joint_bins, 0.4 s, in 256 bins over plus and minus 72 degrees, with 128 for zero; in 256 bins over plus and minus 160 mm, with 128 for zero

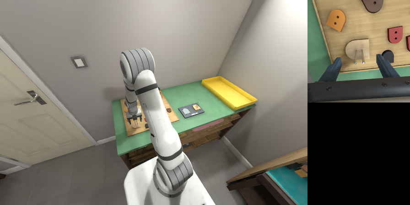R joints -6 34 122 -1 24 14, 498 47 878, 0 0 -100, -12 -99 0, 76. Torso joints 544. Base. Head -25 45. Camera -2 116 1578, 64 -30 -71, -42 -91 0

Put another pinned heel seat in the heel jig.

128 132 128 129 124 127 176 128 128 128 128 128 128
